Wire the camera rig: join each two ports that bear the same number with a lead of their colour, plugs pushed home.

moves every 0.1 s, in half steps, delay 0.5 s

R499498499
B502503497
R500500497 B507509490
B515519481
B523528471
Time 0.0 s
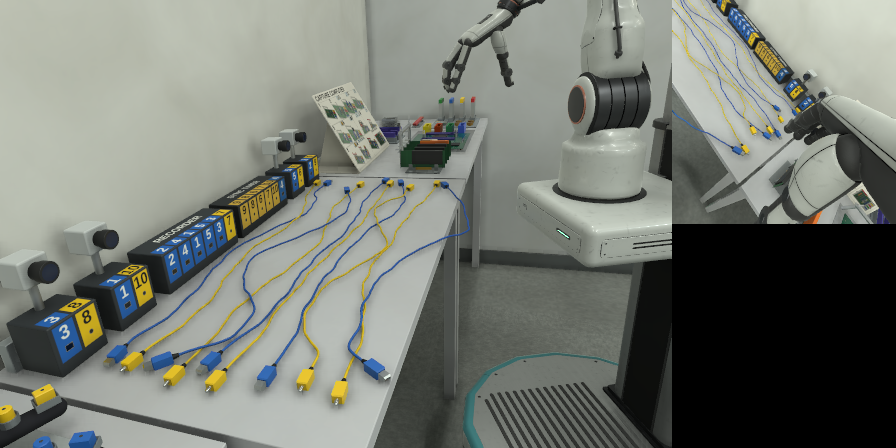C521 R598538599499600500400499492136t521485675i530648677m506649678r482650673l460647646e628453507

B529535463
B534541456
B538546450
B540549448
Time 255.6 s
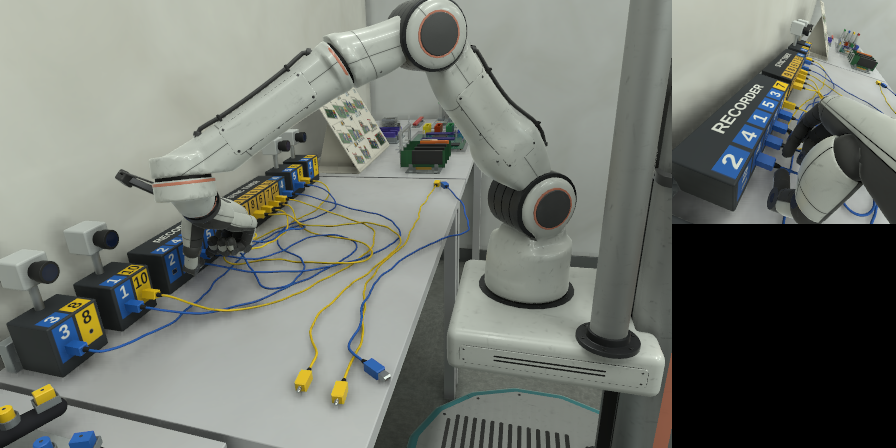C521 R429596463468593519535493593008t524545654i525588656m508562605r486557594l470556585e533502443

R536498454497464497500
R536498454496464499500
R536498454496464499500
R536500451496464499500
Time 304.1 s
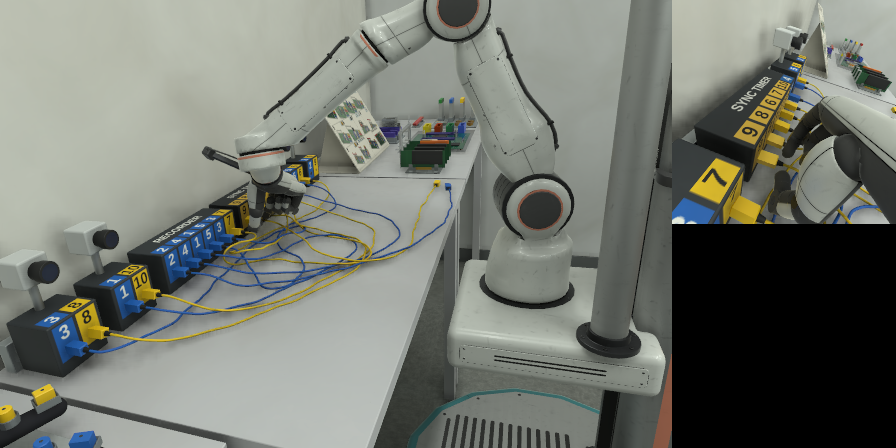C521 R448600519469592523534488593009t522544655i525588657m509562597r486559584l469557576e548493461

R501498499499500501500t500503500i500495500
Rt500503500
Rt500503500i501495500
R499496501t500504500i501495500
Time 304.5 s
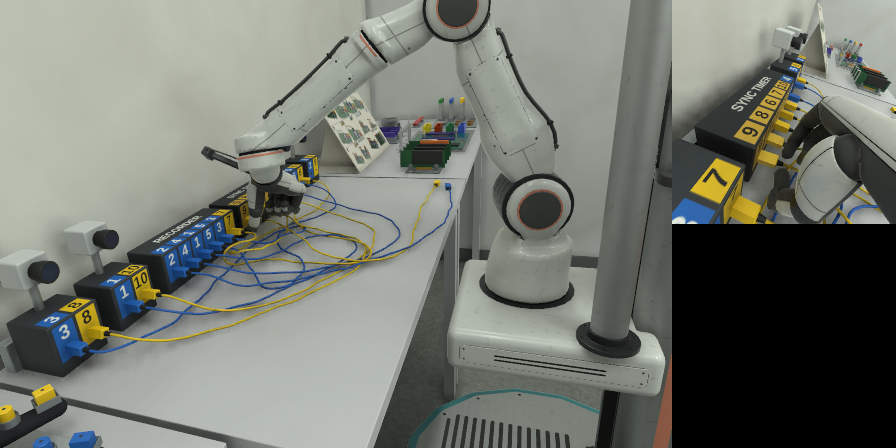C521 R448600519469592523534488593005t524547655i525585657m509561605r486557593l470555584e548493461

R494494500t500504500i501495500
R492494500t500504500
R486496501t500503498i500496497m500500499r500500499
R485496502m500500498r500501498l500500498
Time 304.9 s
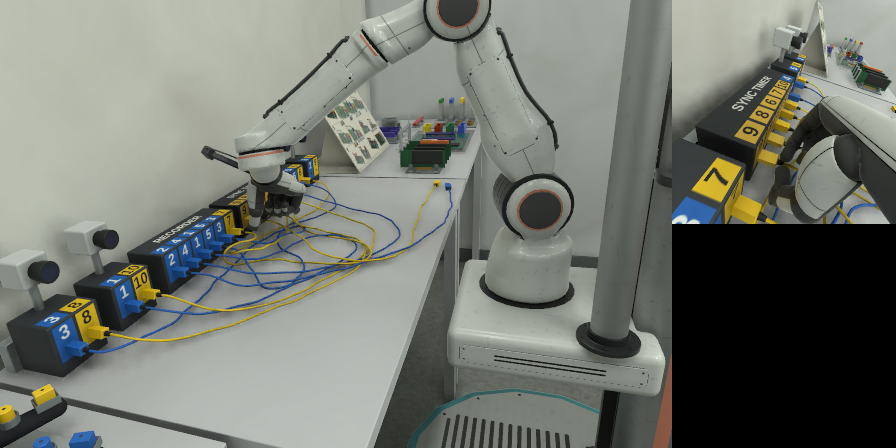C521 R448599518469592523535489593000t524551655i526580657m509561605r486557594l470556585e548493461

Rt501502498i501494497m500500497r500501497l500500497
Rt501503499m500500497r500501497
Ri501493497m500500497r500500497l501500498
Rt501504499
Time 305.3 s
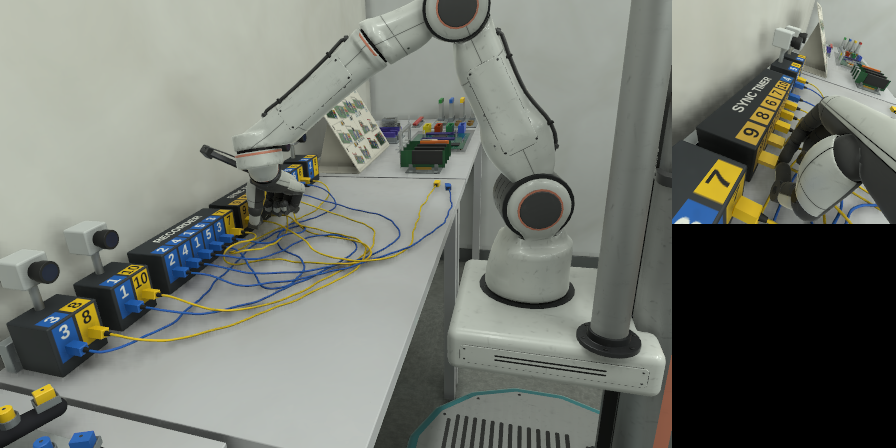C521 R447599519469592523535489593000t524555655i526577658m509561605r486557594l470556585e548493461

R490496502t501502499i501497498m500500499r500500499
R499498501500500500500t500499500i500500499m500500502r500500501l500500501
R501498501i500501500
Rt500498500i500502500m500500501
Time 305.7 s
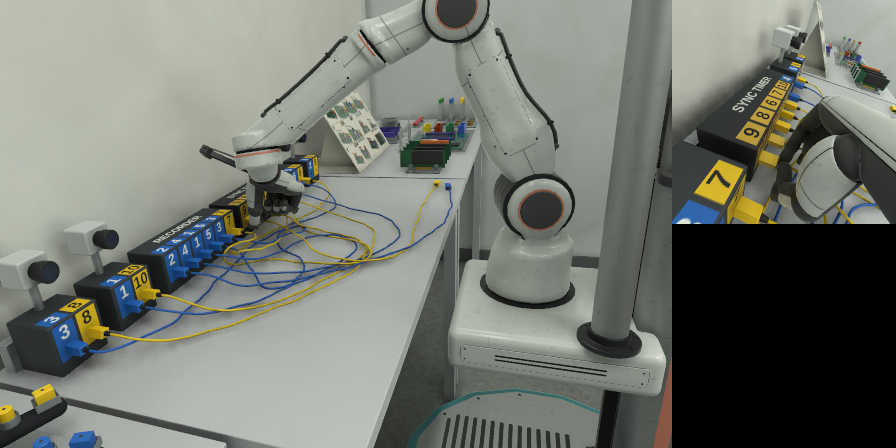C521 R447599519469592523536489593000t524555654i526577657m509562602r486558590l469556582e547493461

Rt500497500i499503501
Rt500496500i499505501
Rt500492500i498511500m500500501r500500502l500500501
Rt500494500i499509499m499500502l500500502
R503498500i499504499m499500503r500500502l501500502
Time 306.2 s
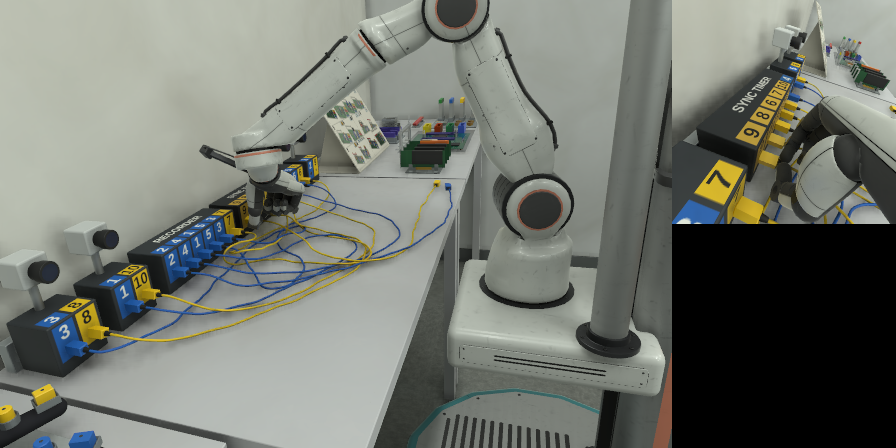C521 R447599519469592523536489593000t524555654i526578657m509562602r486557591l469556582e548493461

Rt500499501
Ri500499500r500500501
hold
hold
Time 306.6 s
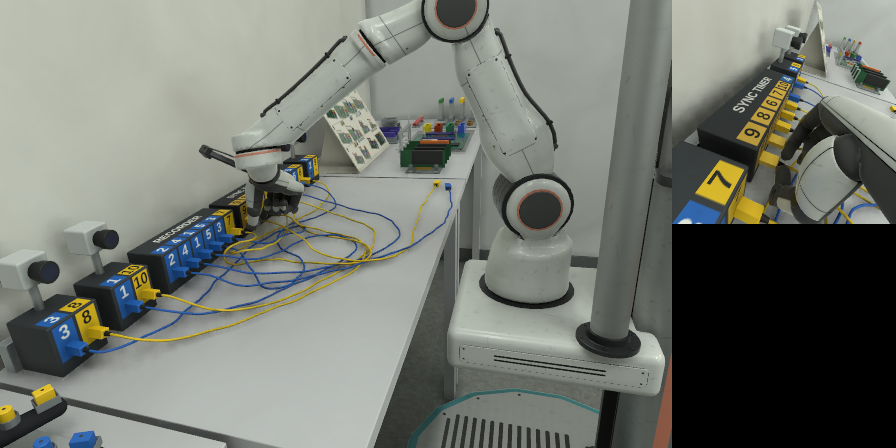C521 R447599519469592523535489593004t524548654i525586657m509562603r486557592l469556583e547493461

R507482498
R511464494
R513448482496500502500
R511448467492500503500
R498464445485498505500
R486488431479498508500
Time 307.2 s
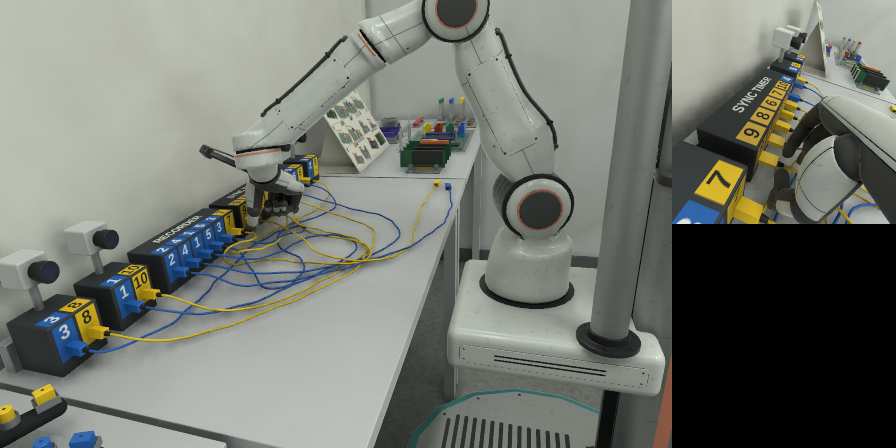C521 R447599519469592523535489593008t524546655i525588657m509561605r486557593l470556584e548493461

R477516439481498507500
R475534459485500505500
R479538484
R486532498496498502500
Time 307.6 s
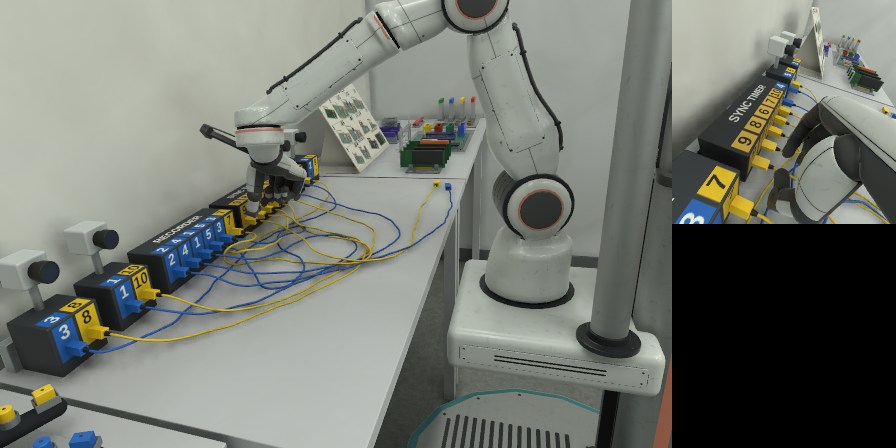C521 R449589513467593519535494593007t524546655i525588657m509561605r486557593l470556584e555491460

R495518503
hold
R501498501
hold
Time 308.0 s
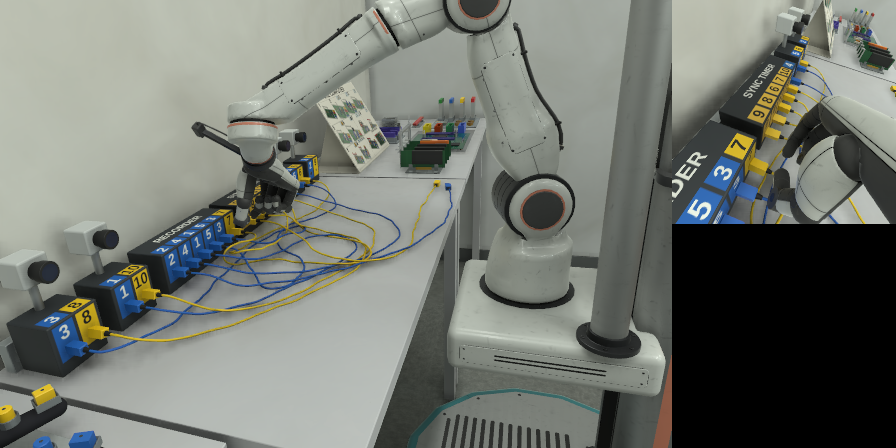C521 R444593501463593508535506593007t524546655i525588657m509561605r486557593l470556584e555491458

hold
R499500501
R496504502
R496512502
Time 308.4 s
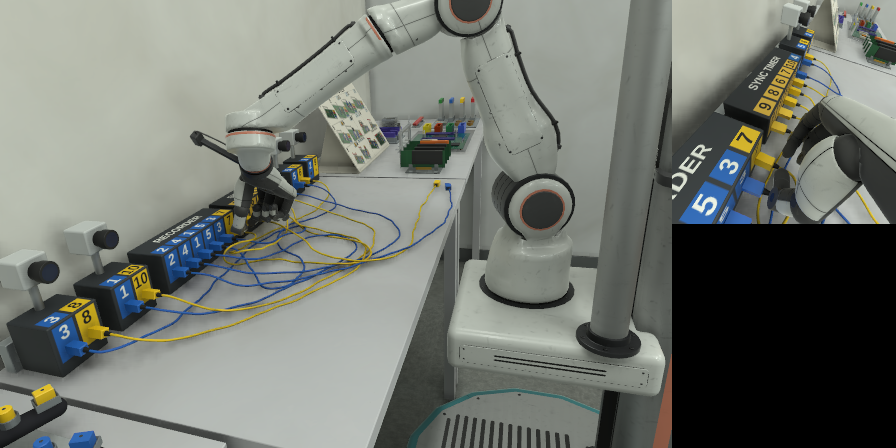C521 R443596501463593506534507594007t524546655i525588657m509561605r486557593l470556584e552492459

R499518501
R501512501
hold
R503498500
hold
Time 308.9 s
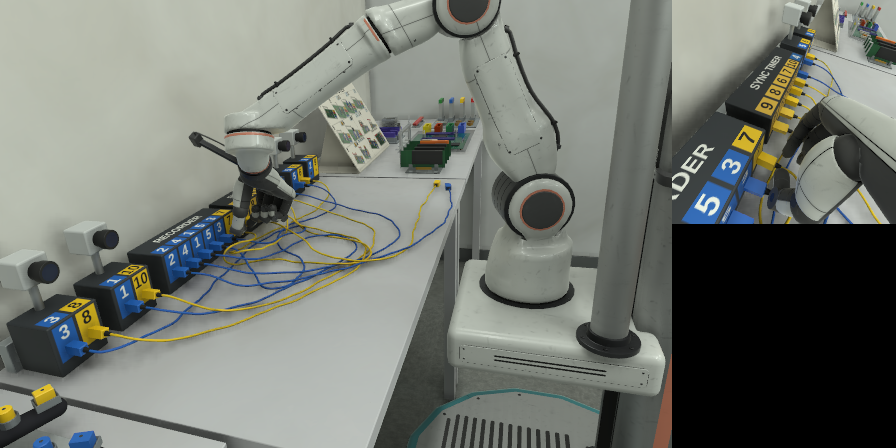C521 R442597501463593506534507594007t524546655i525588657m509561605r486557593l470556584e551492459

Rt500503500i500497500
Rt501505500i501495500
Ri501495500
Rt500503500i500495500
Rt500503500i500495500
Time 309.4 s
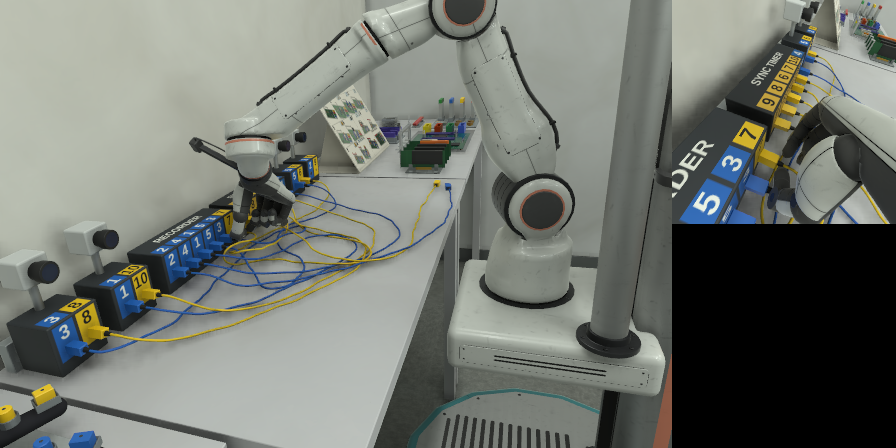C521 R442599501463593506534507594007t524546655i525588657m509561605r486557593l470556584e549492459

Ri501495500
Rt500504500i501494500
Rt500504500i501494500
Rt500504500
Rt500503498i500495497
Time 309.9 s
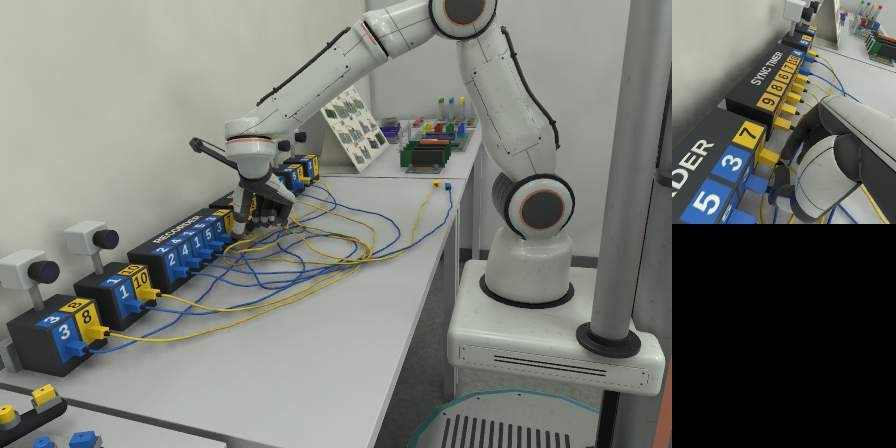C521 R442600501463593506534507594000t525551655i526583657m509561605r486557593l470556584e549492459

Rt500504497i500494497m500500498r500500498l500500499
Ri501494497m500500497r500500497l500500498
Rm500500496r500500497l500501497
Rt501505498m500500496r500501496l501501497
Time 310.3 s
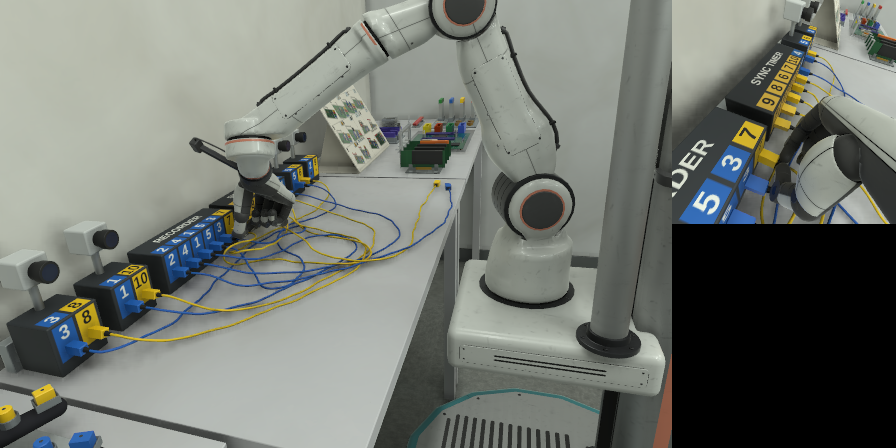C521 R442600501463593506534507594000t525555655i527577658m509561605r486557593l470556584e549492459

Ri501494497m500500496l501501497
R497496503i501493496r500501497
R493494505t501506497m500501498l500500498
R489494506500500500500t501507497i501492496
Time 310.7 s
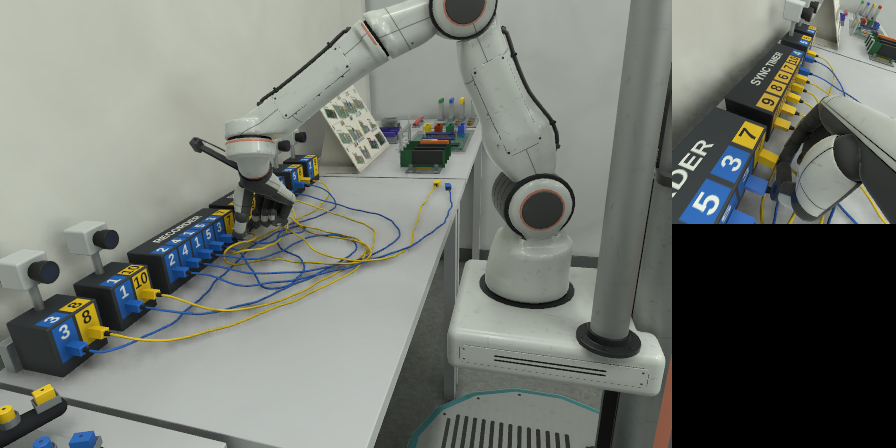C521 R442599501463593506534507594000t524555654i526576657m509562603r486557591l470556583e550492459

R488496505i502491495m500500499r500500499
R487498502t501508496
R487498502t501509496i502490495
Ri502490494
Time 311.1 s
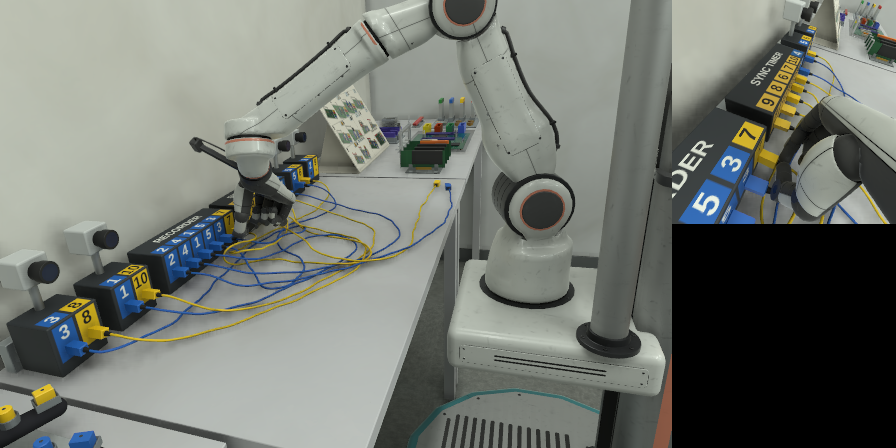C521 R442599502463593506534507594000t524555654i526576657m509562598r486558588l470557579e549492459

hold
Rt502510496i502489494m500500499r500501499
R493498502500500500500t501505497i501494496m500500501r500500501l501500501
R499498501t501496499i500503498m500499504r500500503l501499503
R501498501t500490501i499510499m500500508r499501505l501498504
Rt500489502i498511500r499501504l500498504
Rt500492501i498510501r500500503l500500503
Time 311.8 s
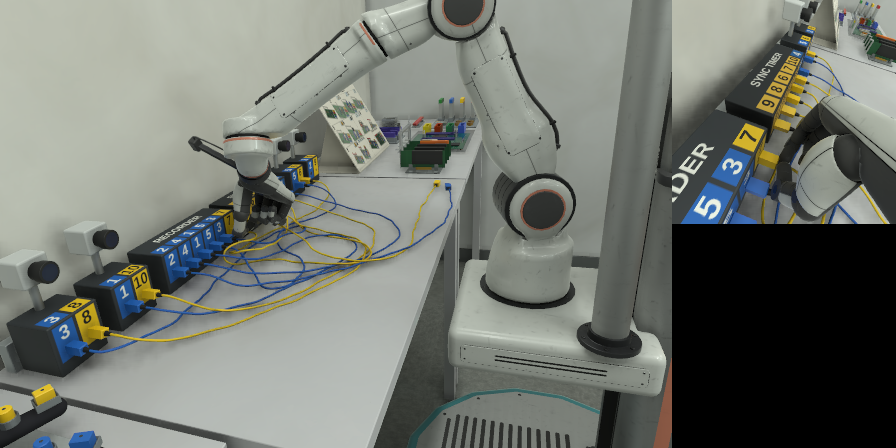C521 R441599502463593506535508593000t524556654i526577657m509562597r486558586l470557578e549493459

Rt500498500i499503501r500499502
Rl500501502
Ri500499500r500499501
R503496500r500499501
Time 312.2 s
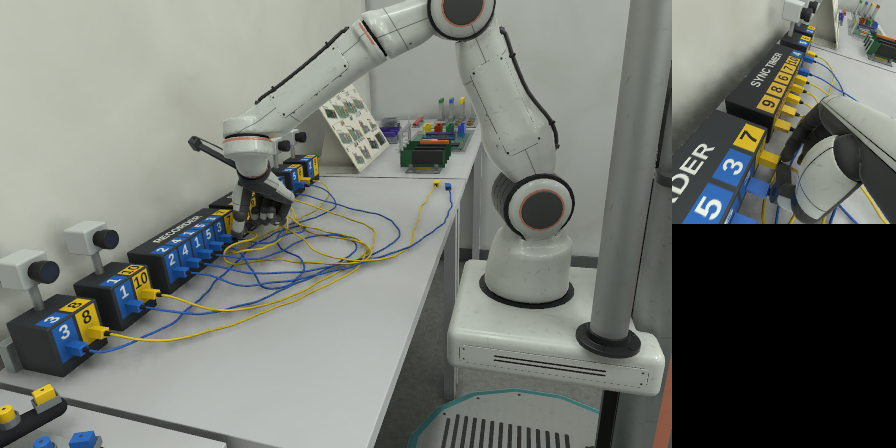C521 R441599502463593506535508593001t524550654i526583656m509562603r486559590l470555582e549493459

R514480496l501500500
R529460494500502500500
R554448503500508500500
R575448516500514500500
R588466533501520499500
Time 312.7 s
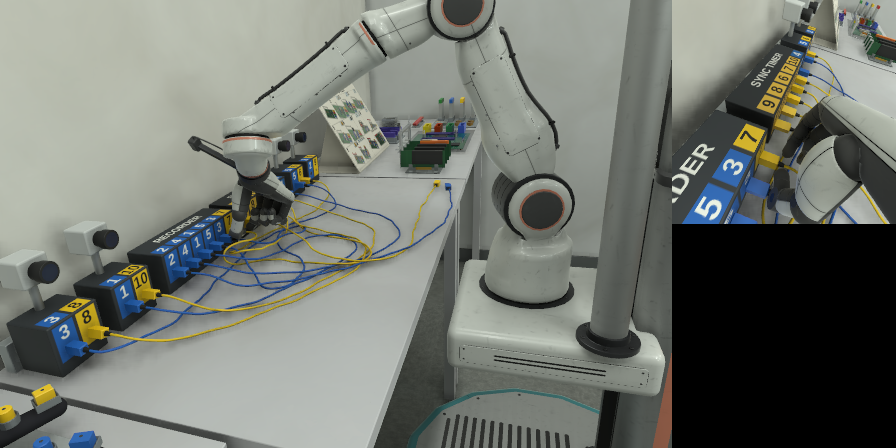C521 R441599502463593506535507593008t524546655i525588657m509562605r486558593l469556585e549493459

R596486549500526497500
R598500556500530497500
R598502556503530497500
R598502556503530497500
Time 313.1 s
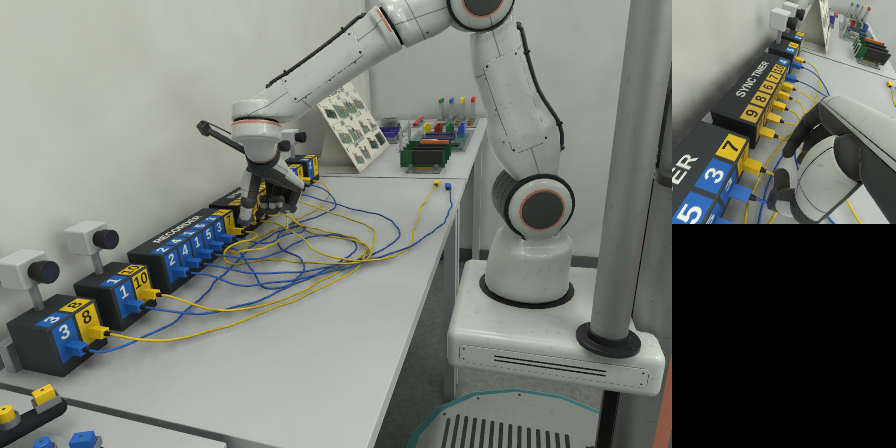C521 R447592502463593507538507592008t524546655i525588657m509562605r486557594l470556585e556490458

R598500556501530496500
R598500556501532496500
R597502557503532497500
R597502557504532496500
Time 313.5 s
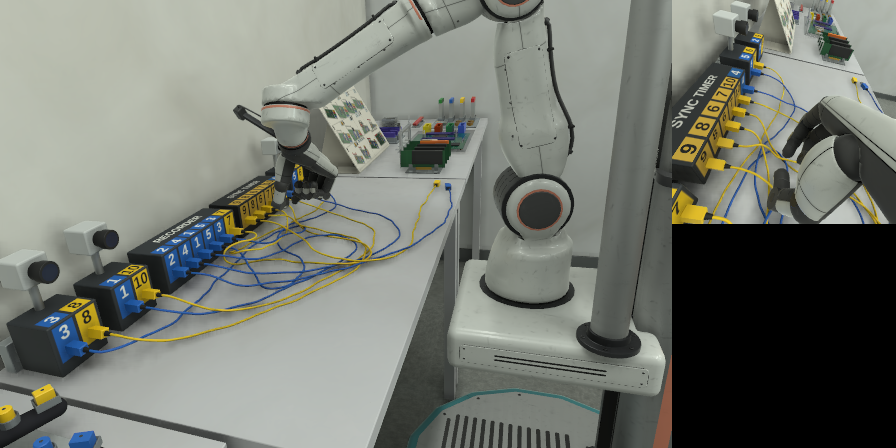C521 R470588513466593515555507583008t524546655i525588657m509562605r486557594l470556585e569487459

R598500558504532496500
R597500557503530497500
R597502557503530497500
R598502556501532496500
